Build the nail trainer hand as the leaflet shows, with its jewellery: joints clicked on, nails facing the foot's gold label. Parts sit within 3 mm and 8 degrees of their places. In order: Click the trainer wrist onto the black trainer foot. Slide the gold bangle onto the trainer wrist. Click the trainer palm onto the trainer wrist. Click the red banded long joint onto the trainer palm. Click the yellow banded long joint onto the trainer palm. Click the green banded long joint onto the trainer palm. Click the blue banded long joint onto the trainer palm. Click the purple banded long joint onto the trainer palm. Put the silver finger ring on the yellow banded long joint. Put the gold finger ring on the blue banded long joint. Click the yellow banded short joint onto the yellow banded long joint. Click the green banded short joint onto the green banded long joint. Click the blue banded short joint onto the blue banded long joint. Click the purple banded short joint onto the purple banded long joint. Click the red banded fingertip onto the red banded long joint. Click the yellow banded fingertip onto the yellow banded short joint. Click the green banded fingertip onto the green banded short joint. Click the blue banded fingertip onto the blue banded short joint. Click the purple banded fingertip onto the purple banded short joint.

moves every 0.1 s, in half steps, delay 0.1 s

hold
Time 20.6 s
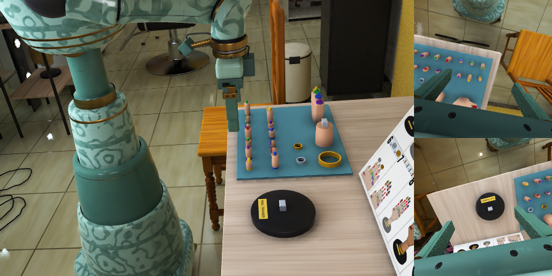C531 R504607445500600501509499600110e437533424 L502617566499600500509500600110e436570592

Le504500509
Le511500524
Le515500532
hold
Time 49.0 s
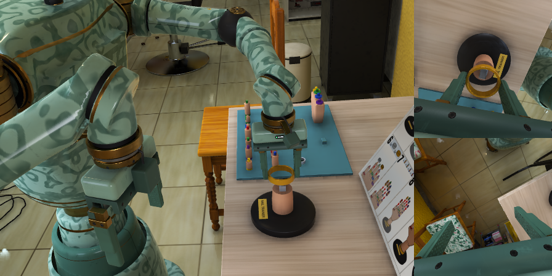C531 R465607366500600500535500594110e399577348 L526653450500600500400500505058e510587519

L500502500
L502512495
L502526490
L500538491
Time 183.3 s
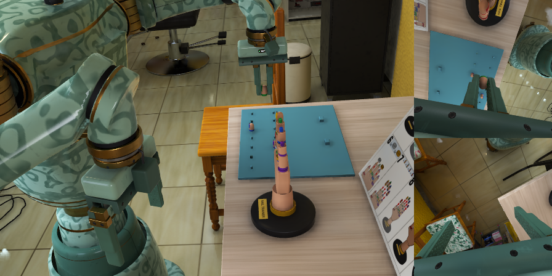C531 R465607366500600500535500594110e399577348 L523621491498600501400498506015e509572564

L509456403
L508460402
L509468401498498501500
L509478401
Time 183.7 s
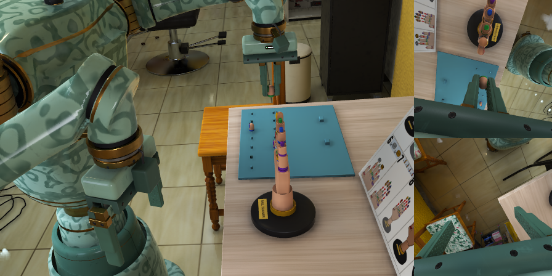C531 R465607366500600500535500594110e399577348 L525611469498600501400498506015e512565542

L508494415
L507506435
L505506466
hold
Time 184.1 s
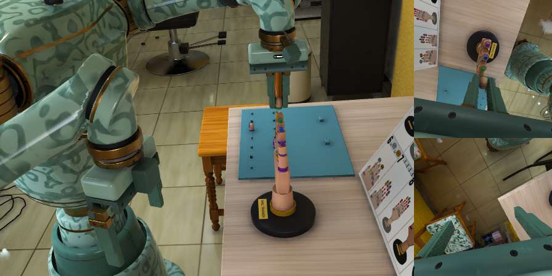C531 R465608366500600500535500594110e399577348 L526610452497600501400497505015e510563523

hold
hold
hold
hold
L499514494
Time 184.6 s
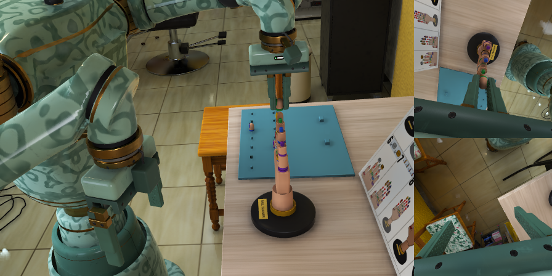C531 R465608366500600500535500594110e399577348 L527611452498600500400498505015e510563522

L499526489
L501526493
L499520498
L498518501
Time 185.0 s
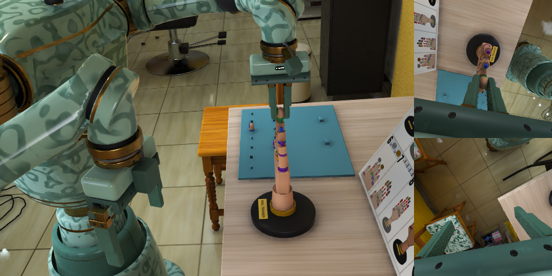C531 R465608366500600500535500594110e399577348 L527615451498600500400498505015e510566520

L499522503
L501522502
hold
hold
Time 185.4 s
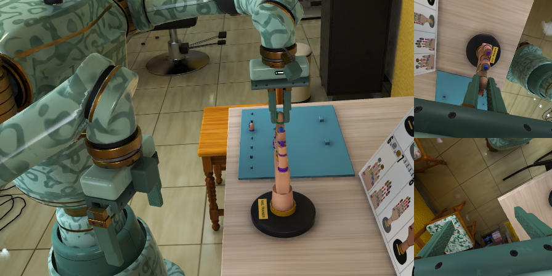C531 R465607366500600500535500594110e399577348 L527618451498600500400498505015e510568520

hold
L500506500
L500500500
hold
L498500501500500500513
hold
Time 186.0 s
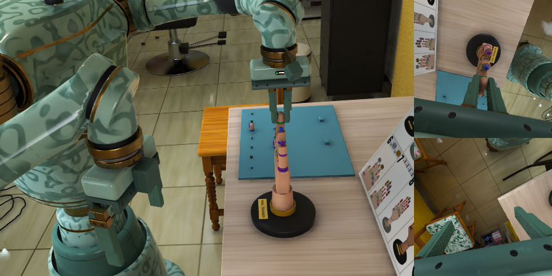C531 R465608366500600500535500594110e399577348 L527617451498600500400498505015e510567520

hold
hold
L499494503
L499472503
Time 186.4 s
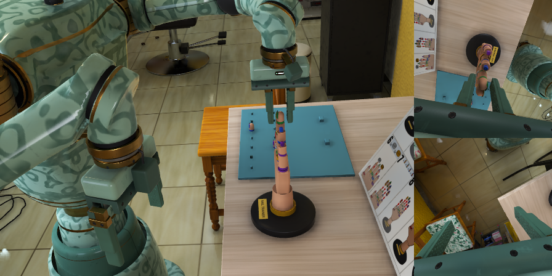C531 R465607366500600500535500594110e399577348 L527618451498600500400498505028e510567520

L499452507
L494450523
L493460544e506484542
L492488567
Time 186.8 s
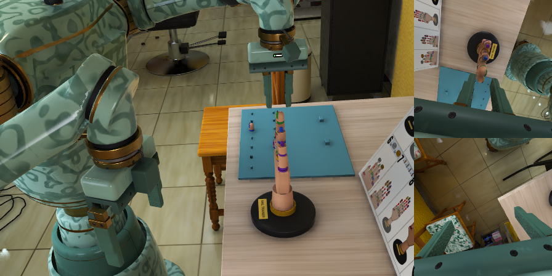C531 R465608366500600500535500594110e399577348 L526608454498600500400498505028e510562523

L489518584500502500500
L488540590
L488550590502500499505
L489558587
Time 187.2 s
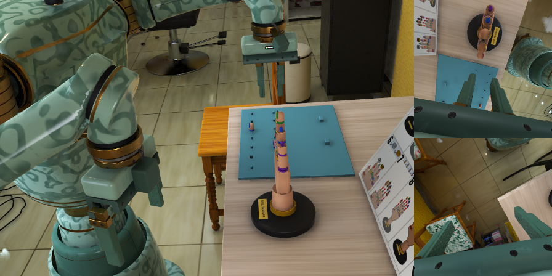C531 R465607366500600500535500594110e399577348 L524613472499600500400499506030e512565540

L490562586500502500500
L491566583
L490566582
L489564580
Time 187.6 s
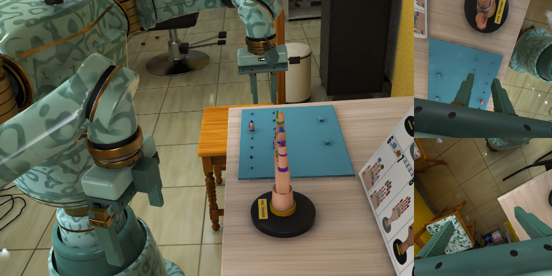C531 R465607366500600500535500594110e399577348 L522627491499600499400499507033e510573560

L489566580502502499500
L489566580
L491566579
L491566579
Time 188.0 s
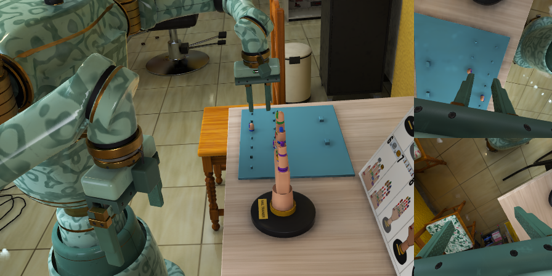C531 R465607366500600500535500594110e399577348 L520642508500600500400500508033e504580576

L489566578
L489566578500502500500
L491566579
L490562582
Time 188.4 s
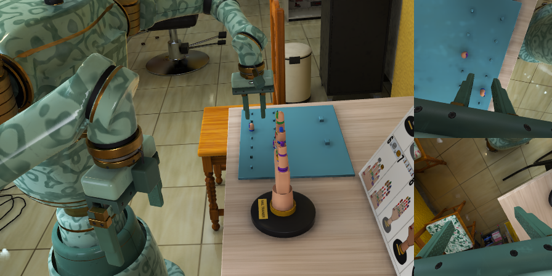C531 R465607366500600500535500594110e399577348 L517657526500600500400500509033e494585590

L489558580
L491546570
L493532556
L496516531
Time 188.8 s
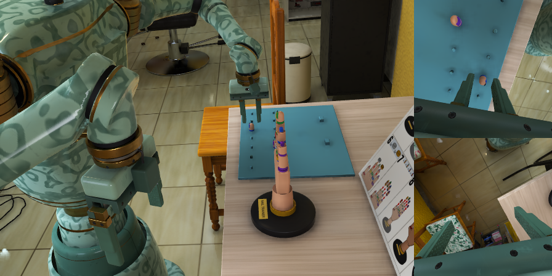C531 R465607366500600500535500594110e399577348 L515668542500600500400500509033e484586599

hold
hold
hold
L500512500
L500526500
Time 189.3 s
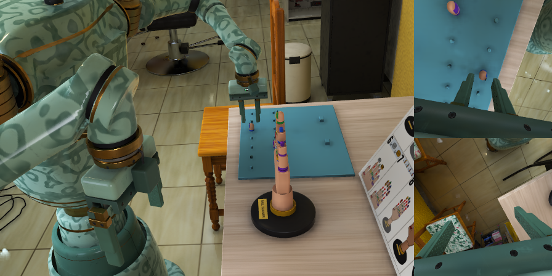C531 R465607366500600500535500594110e399577348 L515669544500600500400500509033e482586601

L499528498
L497524499
L498516501
L500508500
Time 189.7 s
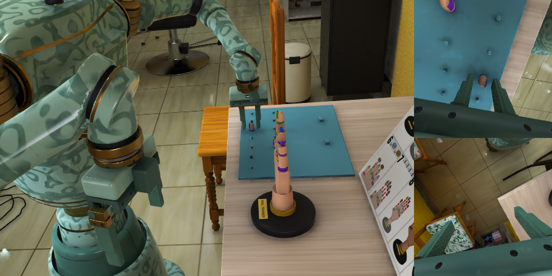C531 R465607366500600500535500594110e399577348 L515675544500600500400500509033e483588600

hold
hold
L500498500500500500467
hold
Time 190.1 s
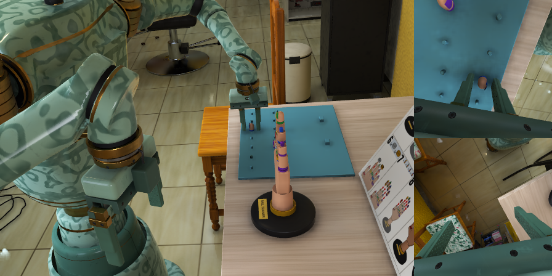C531 R465607366500600500535500594110e399577348 L515676544500600500400500509033e483588600

hold
hold
L498496501
L499480498
L499460494
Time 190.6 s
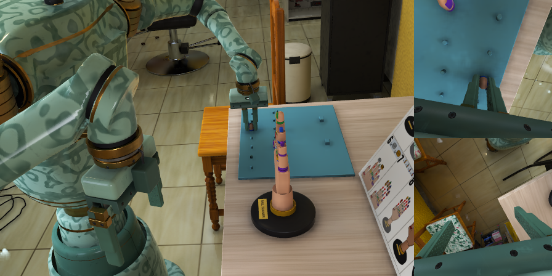C531 R465607366500600500535500594110e399577348 L515676544500600500400500509015e483588600

L501442477
L505430457
L507422440
L507422431
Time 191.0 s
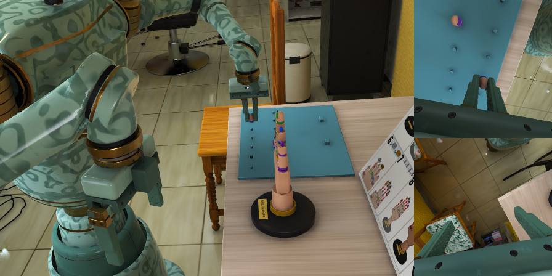C531 R465607366500600500535500594110e399577348 L515664539500600500400500508015e484586599

L505424427
L507426427
L508428424500498500500
L509430421
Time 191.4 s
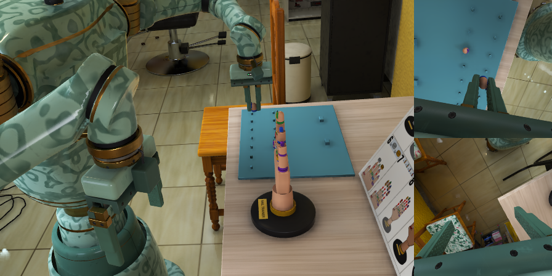C531 R465607366500600500535500594110e399577348 L517647523500600500400500509015e494583590

L508432419
L507434418
L507436418499498503500
L507436418
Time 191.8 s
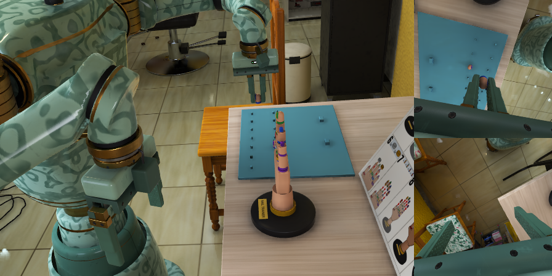C531 R465607366500600500535500594110e399577348 L519632505500600500400500508015e504579575

L508438415
L507442413
L509446412
L510448410500498500500
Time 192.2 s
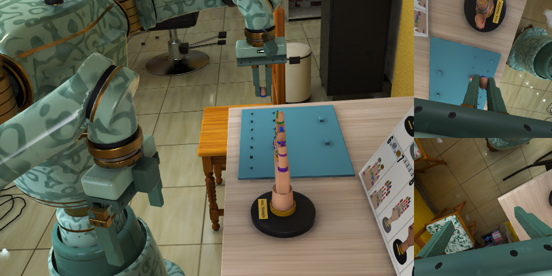C531 R465607366500600500535500594110e399577348 L522619486498600500400498507015e511572557

L509452408
L509458405
L510470402
L510484402
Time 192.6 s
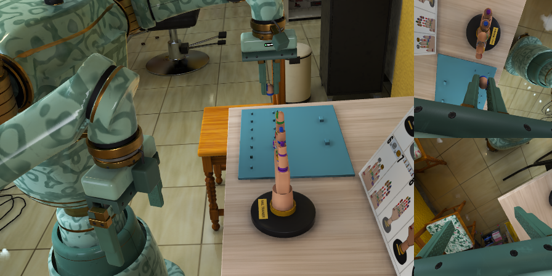C531 R465607366500600500535500594110e399577348 L524608466498600501400498506015e512564535

L510502418
L507516440
L504516469
hold
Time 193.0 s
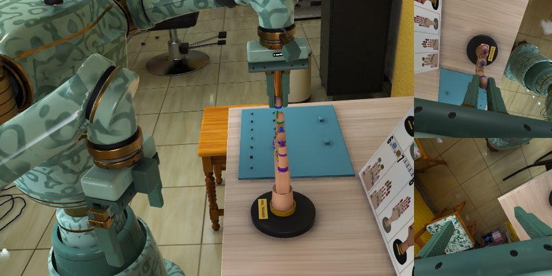C531 R465608366500600500535500594110e399577348 L526608447498600501400498506015e508562516

hold
hold
hold
hold
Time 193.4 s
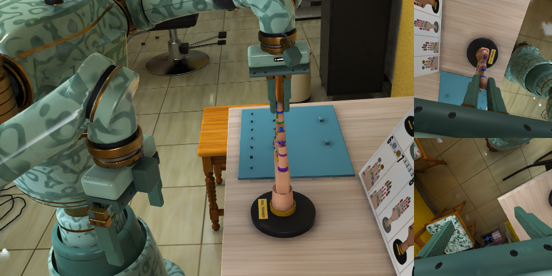C531 R465607366500600500535500594110e399577348 L526609446499600500400499506015e508563515

L501498502
hold
hold
hold
L500514496
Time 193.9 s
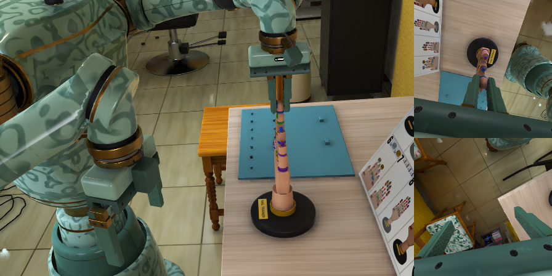C531 R465607366500600500535500594110e399577348 L526609446499600500400499506015e508563515

L500530491
L501534493
L500532496
L497524499
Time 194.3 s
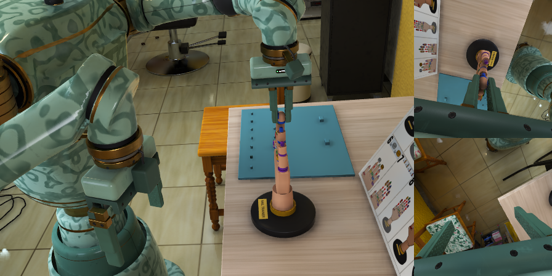C531 R465608366500600500535500594110e399577348 L527615445499600500400499506015e508566514

L498518501
L501518502
L500522500
L498520501
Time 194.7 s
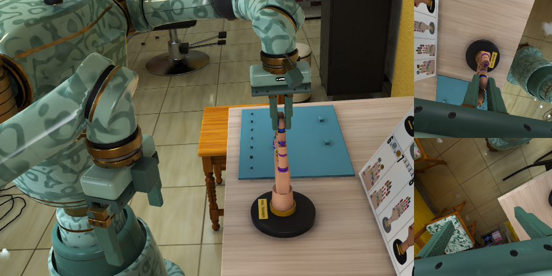C531 R465607366500600500535500594110e399577348 L526618445499600500400499506015e509568514

hold
L501510502
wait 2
L501504502
L501500502
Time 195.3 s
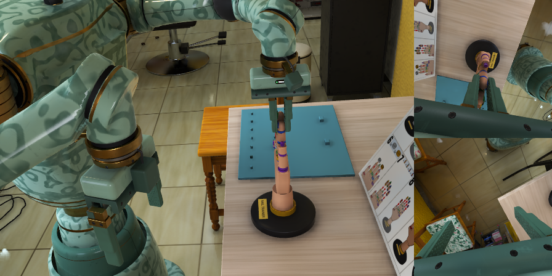C531 R465607366500600500535500594110e399577348 L526619445499600500400499506015e509569514

hold
L498500501500500500513
hold
hold
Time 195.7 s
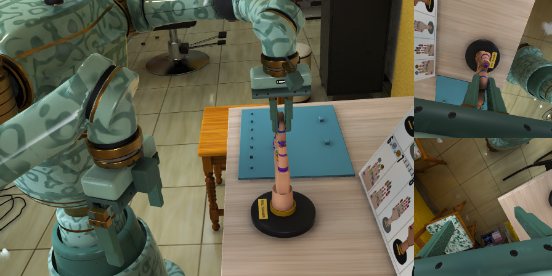C531 R465607366500600500535500594110e399577348 L526619445499600500400499506026e509569514

L500498500
L500494500
L499472503
L499450507
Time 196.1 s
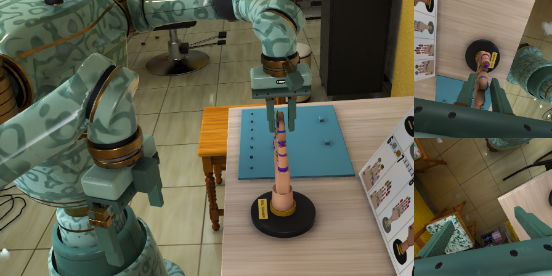C531 R465607366500600500535500594110e399577348 L527619445499600500400499506028e509569514

L500438522
L501442540
L502470564
L506500585500500500505e519510585
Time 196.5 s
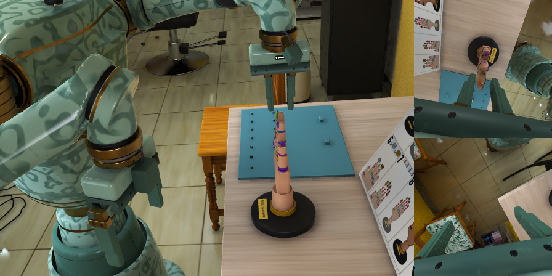C531 R465607366500600500535500594110e399577348 L527607450499600500400499506028e509561519

L507526591
L504544590500502500500
L505556588
L506562585
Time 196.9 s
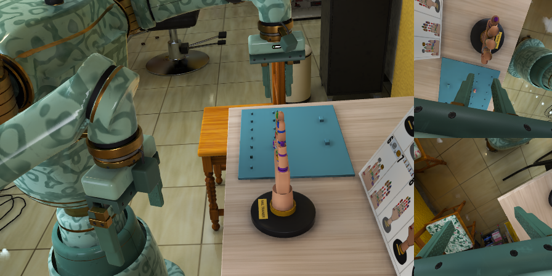C531 R465607366500600500535500594110e399577348 L528612468499600499400500506033e512565538

L506566580503502501500
L504570577502502499500
L504572572
L503574571
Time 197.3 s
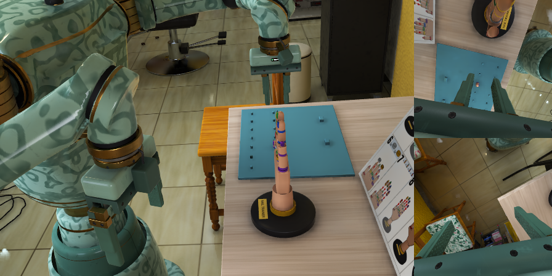C531 R465607366500600500535500594110e399577348 L529626486500600500400500508033e511574556

L505576570500502500500
L505578567
L504580563
L502582560
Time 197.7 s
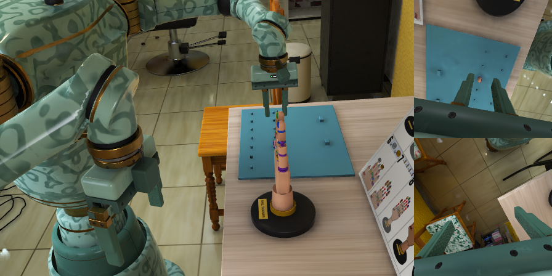C531 R465607366500600500535500594110e399577348 L530644502500600500400500509033e507582570

L503584557
L504584552
L503572541
L501556529
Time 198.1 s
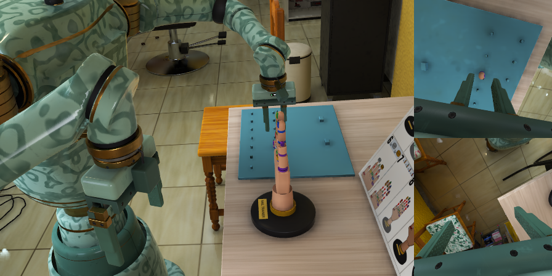C531 R465607366500600500535500594110e399577348 L530662514499600500400499509033e502590578

L498530514
L498508505
hold
hold
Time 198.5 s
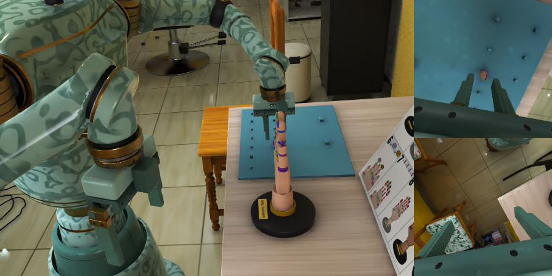C531 R465607366500600500535500594110e399577348 L530670519500600500400500509033e500593580

hold
hold
L499498498
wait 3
L497512499
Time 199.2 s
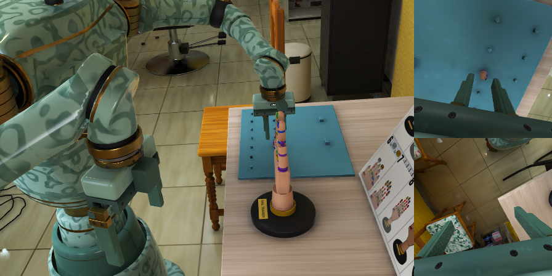C531 R465607366500600500535500594110e399577348 L530670518500600500400500508033e500593579

L497524499
L500528500
L500524500
L498514501
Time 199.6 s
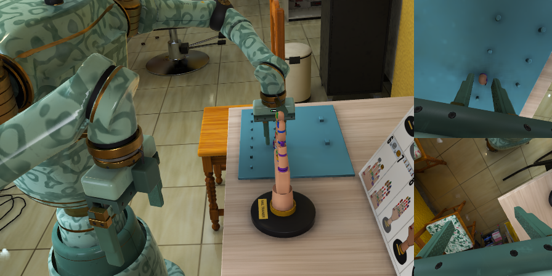C531 R465607366500600500535500594110e399577348 L530675518500600500400500509033e500595578

L498508501
hold
hold
L500498500500500500467
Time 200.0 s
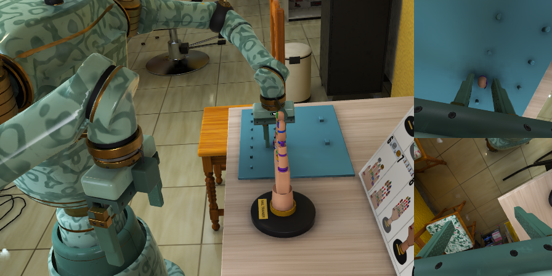C531 R465607366500600500535500594110e399577348 L530677518500600500400500508033e500596578

hold
hold
hold
L498496501
L498480501
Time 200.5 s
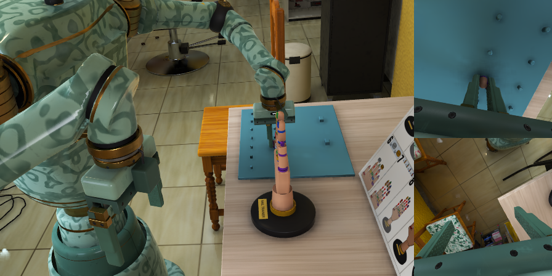C531 R465607366500600500535500594110e399577348 L530677518500600500400500508015e500596578

L499458498
L498434492
L497416481
L497408468
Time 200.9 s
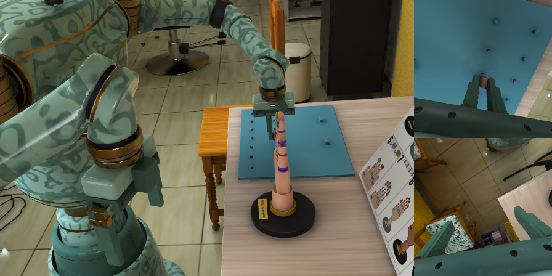C531 R465607366500600500535500594110e399577348 L530668517500600500400500508015e500592579

L495406455
L494408445
L496412439
L496416435
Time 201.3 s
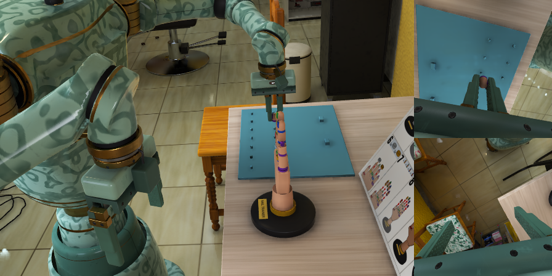C531 R465607366500600500535500594110e399577348 L530648508500600500400500508015e504584575

L494418431500498500500
L493422429
L494426427
L494430422
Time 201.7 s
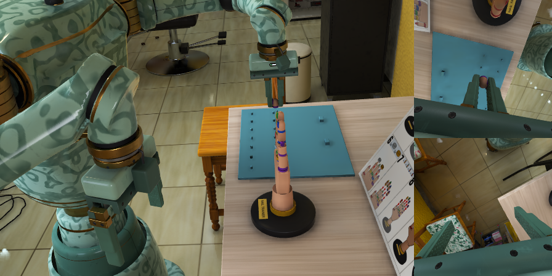C531 R465607366500600500535500594110e399577348 L529629493500600500400500507015e510576562

L494432418499498503500
L494436415
L493442413
L493450409
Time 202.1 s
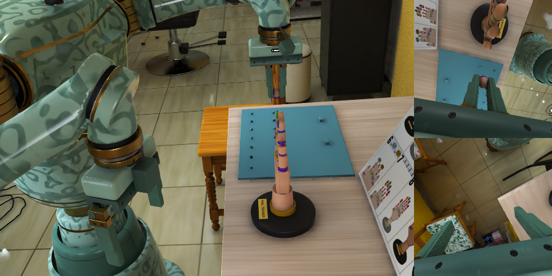C531 R465607366500600500535500594110e399577348 L528615474498600500400498506015e512567544

L492460405500498500500
L492478401e482488395
L494498402e476504402
L495522421
